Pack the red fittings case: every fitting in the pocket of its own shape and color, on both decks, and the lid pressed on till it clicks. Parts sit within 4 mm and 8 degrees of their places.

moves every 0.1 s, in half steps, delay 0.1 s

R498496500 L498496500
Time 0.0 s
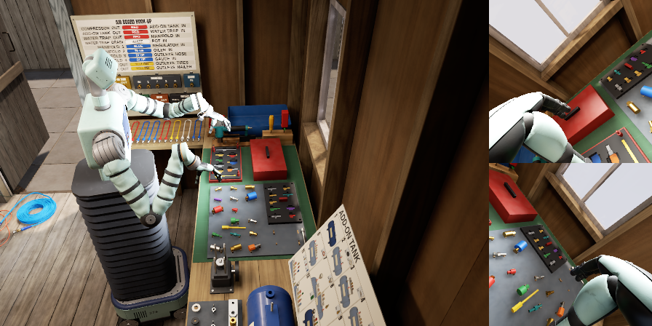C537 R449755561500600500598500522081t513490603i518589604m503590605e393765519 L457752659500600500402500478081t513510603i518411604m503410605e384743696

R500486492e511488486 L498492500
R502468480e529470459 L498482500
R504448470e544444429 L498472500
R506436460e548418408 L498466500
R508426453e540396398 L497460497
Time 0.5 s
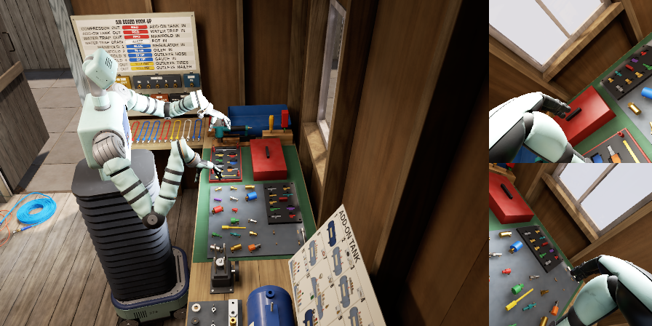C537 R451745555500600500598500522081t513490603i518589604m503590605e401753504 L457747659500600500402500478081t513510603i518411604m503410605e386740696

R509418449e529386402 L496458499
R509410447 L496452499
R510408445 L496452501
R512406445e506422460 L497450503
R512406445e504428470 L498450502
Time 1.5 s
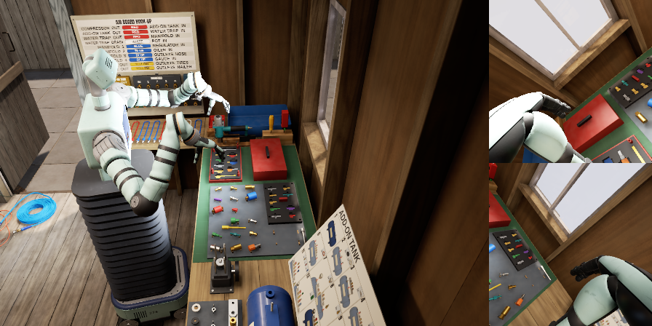C537 R458698525500600500598500522081t513490603i518589604m503590605e405707479 L457723659500600500402500478081t513510603i518411604m503410605e395723699

R504446470e490454490 L498470502e503462515
R500464482e490468492 L497480503e502476509
Re495488497 Le502492502
R498496502 L496496501
hold
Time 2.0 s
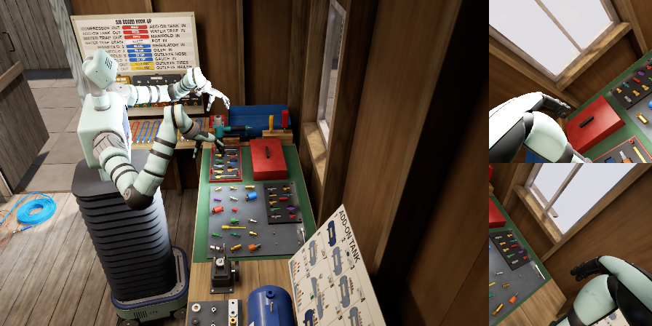C537 R458691520500600500598500522081t513490603i518589604m503590605e403700477 L457719659500600500402500478081t513510603i518411604m503410605e395718701

hold
L498498502
hold
R493494503
hold
hold
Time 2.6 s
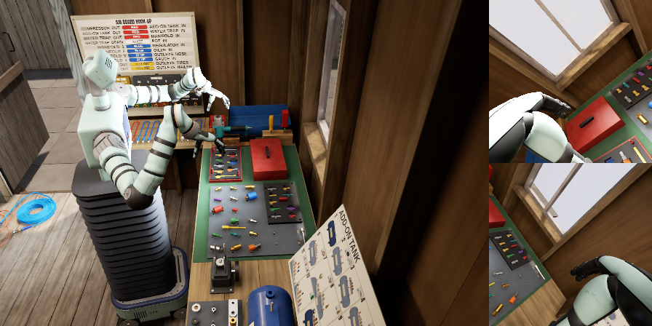C537 R458690521500600500598500522081t513490603i518589604m503590605e403700477 L457719659500600500402500478081t513510603i518411604m503410605e395718701

hold
B501497499
B503489497
B506477493
B509464489
B512454487
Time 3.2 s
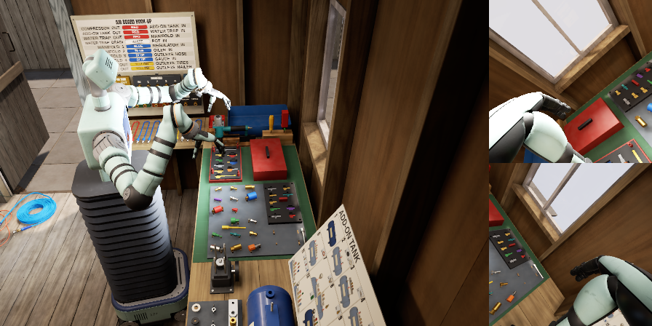C537 R459689515500600499598500520081t513490603i518589604m503590605e405700467 L461720653500600499402500480081t513510603i518411604m503410605e402718691

B514447485
B515442483
B515442482
B514445483
B512450485
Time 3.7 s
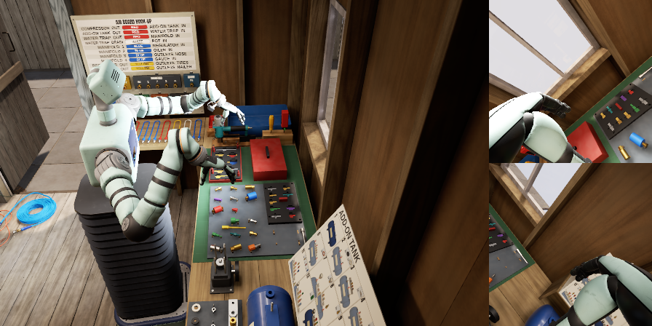C537 R470691475500600500599500514081t513490603i518589604m503590605e410700434 L479720614499600500401499486081t513510603i518411604m503410605e422718659

B510458488
B508470491
B505483495
hold
B500499500
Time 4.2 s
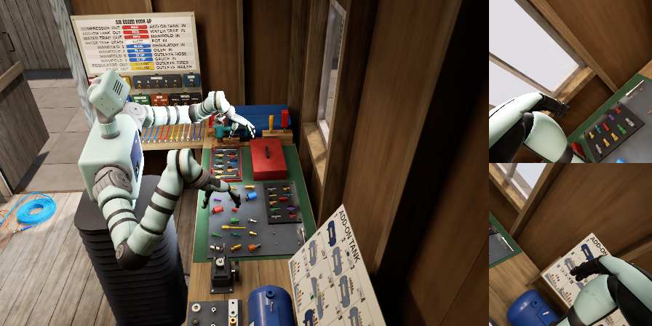C537 R473691455500600501599500510081t513490603i518589604m503590605e412699419 L487719593500600501401500489081t513510603i518411604m503410605e429718644

B500499500
B501498499
R501502488 B501497499
B501496499
B501495499
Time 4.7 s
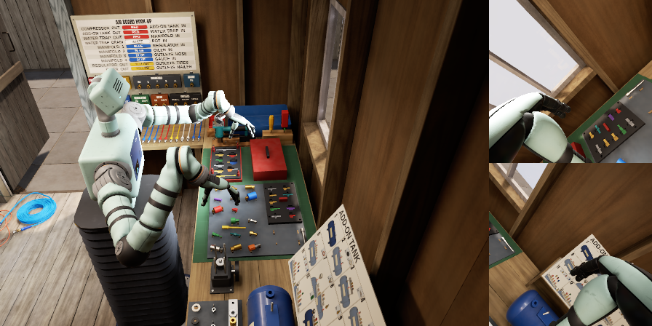C537 R472690456500600500599500510081t513490603i518589604m503590605e413700418 L487720593500600500401500490081t513510603i518411604m503410605e431718641

B502494498
B502494498
B502493498
B502493498
B502492498
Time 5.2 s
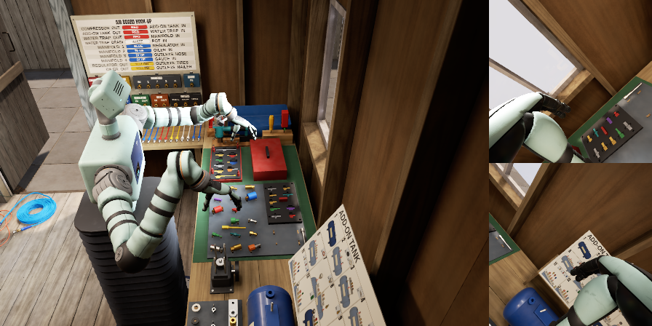C537 R473690452500600500600500510081t513490603i518589604m503590605e413700414 L489720589500600500400500490081t513510603i518411604m503410605e433718638

B502491497
B502491497
B503490497
B503490497
B503490497
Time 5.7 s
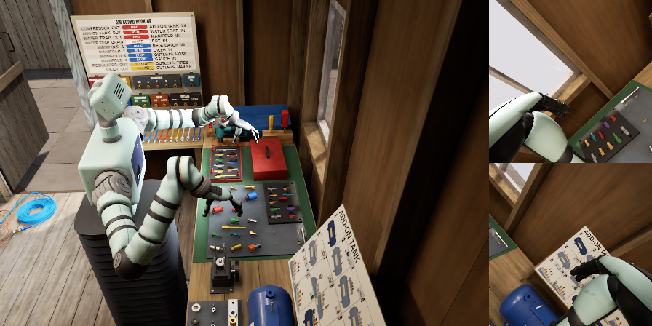C537 R474690445500600500600500508081t513490603i518589604m503590605e413700408 L491719582500600500400500492081t513510603i518411604m503410605e436718632

B503490497
B502490497
B502490497
B503490497
B503490497
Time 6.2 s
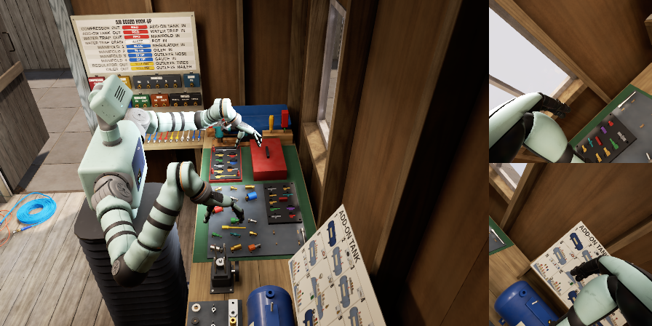C537 R475690438500600500600500507081t513490603i518589604m503590605e414700402 L494719575500600500400500493081t513510603i518411604m503410605e439718625

B503491497
B502491498
B502491498
B502492497
B502492497
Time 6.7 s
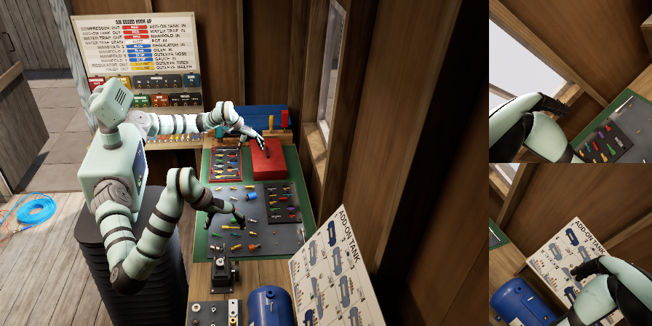C537 R476690432500600500600500506081t513490603i518589604m503590605e414700397 L496720569500600500400500494081t513510603i518411604m503410605e442718620

B502493498
B502494498
B502494498
B502495499
B501496499
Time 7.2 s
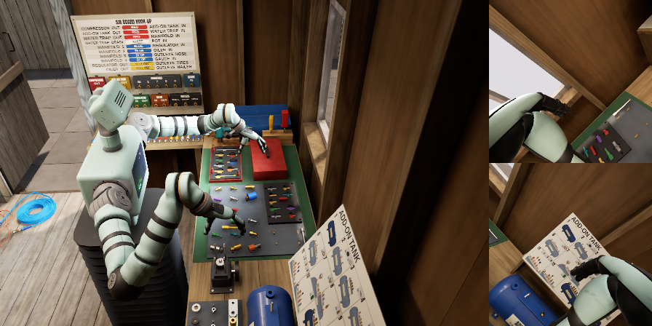C537 R476690428500600500600500505081t513490603i518589604m503590605e415700393 L498720564500600500400500495081t513510603i518411604m503410605e444718616

B501496499
hold
B500499500
hold
hold
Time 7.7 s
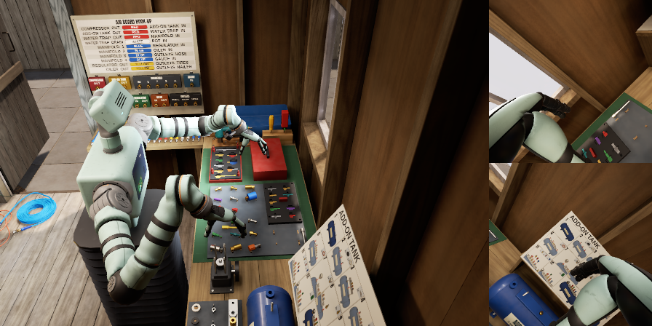C537 R476691426500600500600500505081t513490603i518589604m503590605e415700392 L498720563500600500400500495081t513510603i518411604m503410605e444718615

hold
hold
hold
hold
hold
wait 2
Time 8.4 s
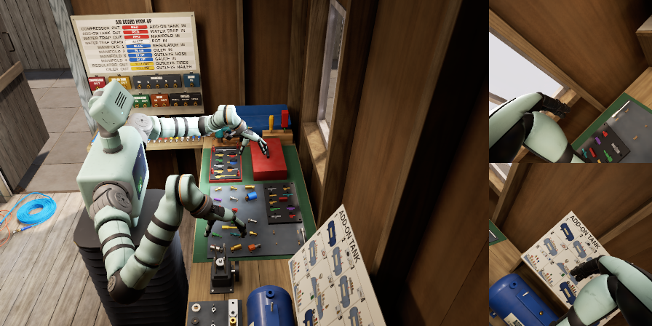C537 R476690426500600500600500505081t513490603i518589604m503590605e415700392 L498720563500600500400500495081t513510603i518411604m503410605e444718615

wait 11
L498498502
R498504502e482490493 L498504502e499490512
R498514502e465480486 L498514502e497482526
R496524502e462486488 L496526504e499488528
R496532502e464494490 L496532504e501498526
R498542502e468506495 L498542502e501510520
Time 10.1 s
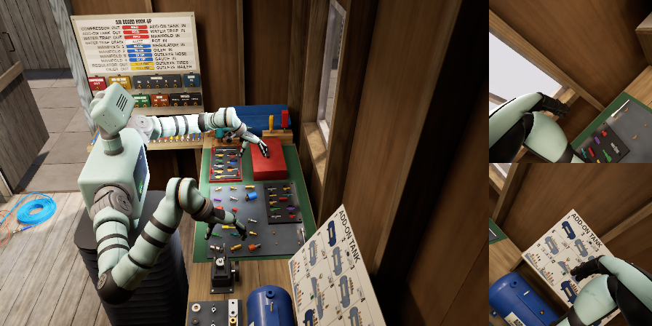C537 R476696426499600500600501505081t513490603i518589604m503590605e406697389 L498725563500600501400500495081t513510603i518411604m503410605e444716621

R500546502e474512495 L500548502e499514518
R500542502500500500500e482518497 L500542502e499516514
R498532502e492522500 L498532502e504516510
R496532502e496528500 L498532502e506520508
R496536502e496532500 L498536502500500502500e506522508
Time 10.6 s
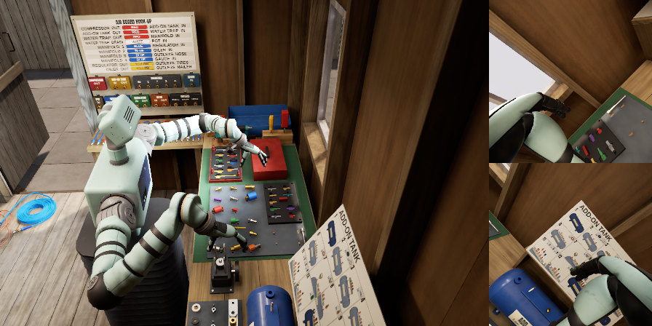C537 R477708426499600500600501505081t513490603i518589604m503590605e402703389 L499737563500600500400500495081t513510603i518411604m503410605e444720624

R498534502e500532500 L498534502e506522508
R498532502e504536500 L498532502e506522508
R496536502e506540500 L498536502e506524508
R496536502e506542500 L498536502e506526508
R498534502e508540500 L498534502e506526508
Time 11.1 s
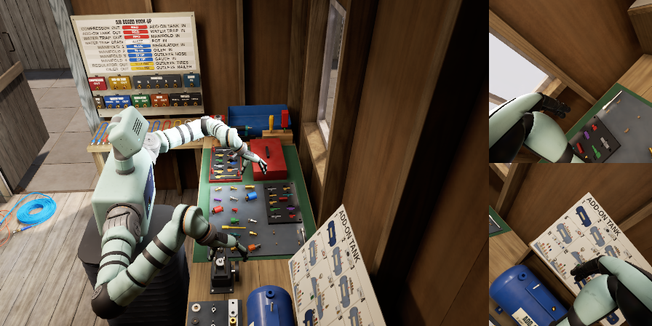C537 R477719426499600500600501505081t513490603i518589604m503590605e402714388 L499748563499600500400499495081t513510603i518411604m503410605e445727627

R498532502500500502500e508538500 L498532502e506524508
R496532502e508540500 L498532502e508524506
R496534502e508546500 L498536502e508526506
R498536502e510548498 L496538502e508528506
R498534502e508542500 L498532502e508524506
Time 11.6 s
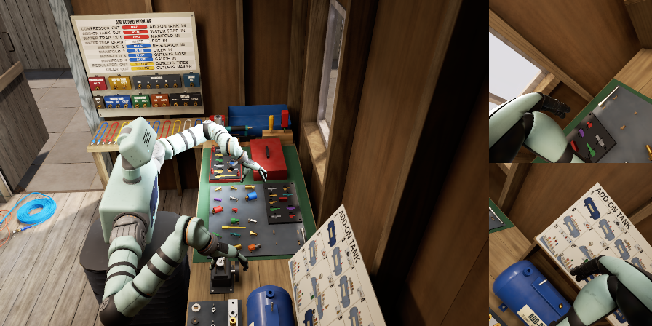C537 R477730426499600500600501505081t513490603i518589604m503590605e405727388 L499759563499600500400499495081t513510603i518411604m503410605e447734629

R496536502e508544500 L498532502e510524506
R496536502e510550500 L496536502e510528506
R498536502e512550501 L496538500e510528506
R496536502500500500500e510548498 L498536500e510524506
R494534500e508546498 L498534502e508522506
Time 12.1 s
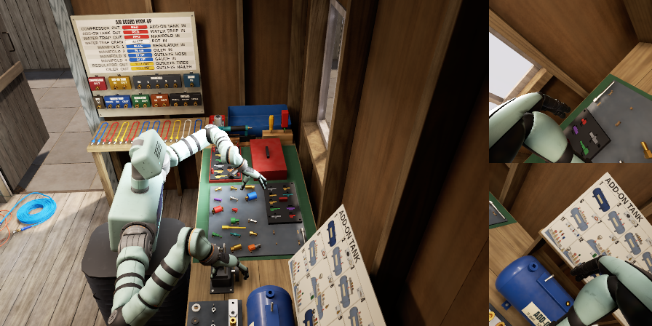C537 R477741426499600500600501505081t513490603i518589604m503590605e407741388 L499770563499600500400499495081t513510603i518411604m503410605e450740631

R494526502e508538500 L496526502e506518506
R494516502e508528502 L494516502e506512504
R494508502500500498500e506520502 L494506502500500498500e504504504
R496500502 Le502498500
hold
